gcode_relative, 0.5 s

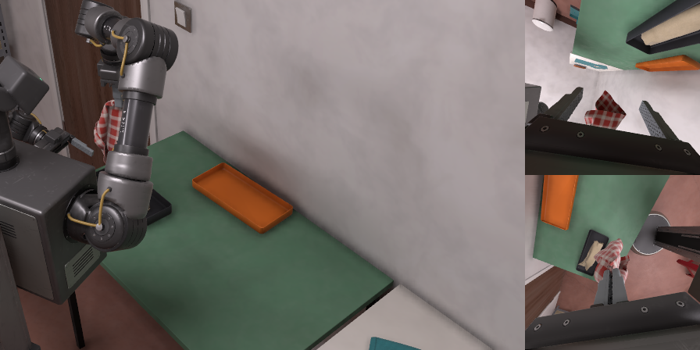R 467 -1 1252, 0 0 -100, -96 -27 0, 3. L 467 170 994, 0 -95 -31, 100 0 0, 100. Base. Camera -749 -922 2182, 73 30 -61, 41 -91 5

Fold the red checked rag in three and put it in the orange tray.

T1 G91 G1 X0.1 Y-0.7 Z-0.1 A0.0 B0.0 C-30.6 S4.8
